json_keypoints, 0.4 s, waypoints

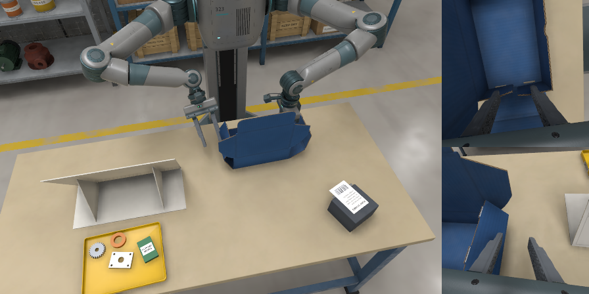R 560 -181 103, 60 17 -78, 1 -98 -20, 54. L 558 120 84, 0 0 -100, -100 -1 0, 64. Base. Camera 1367 -257 1068, -62 9 -78, 18 98 -4
{"right": {"points": [487.9, -200.9, 196.6, 559.4, -144.6, 110.2, 560.2, -216.6, 95.2]}, "left": {"points": [557.7, 119.9, 203.9, 516.0, 119.5, 83.8, 600.1, 120.3, 84.1]}, "base": [0.0, 0.0, 0.000]}

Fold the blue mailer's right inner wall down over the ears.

{"right": {"points": [477.2, -130.4, 183.2, 552.3, -72.3, 101.1, 553.2, -144.0, 84.3]}, "left": {"points": [555.6, 121.5, 190.0, 512.8, 120.8, 70.0, 598.4, 121.6, 70.0]}, "base": [0.2, -0.5, 0.001]}
